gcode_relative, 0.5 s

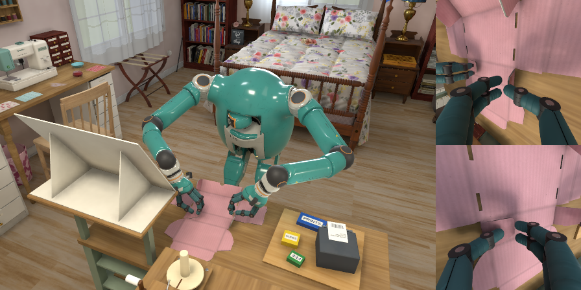R 581 -40 27, -1 46 -89, -6 89 46, 17, tips 0 -15 143, 12 18 146, -12 18 147. L 564 128 61, 5 -54 -84, -6 84 -54, 2, tips 0 1 138, 12 -18 146, -12 -18 147. Base. Camera 1393 395 884, -79 -33 -52, -39 92 1

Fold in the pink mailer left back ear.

T1 G91 G1 X0.0 Y0.0 Z0.0 A0.0 B0.0 C0.0 S49.5
T2 G91 G1 X2.6 Y-26.5 Z8.8 A-8.4 B-0.5 C0.1 S32.5
T2 M100 (thumb) 0.0 17.5 3.5
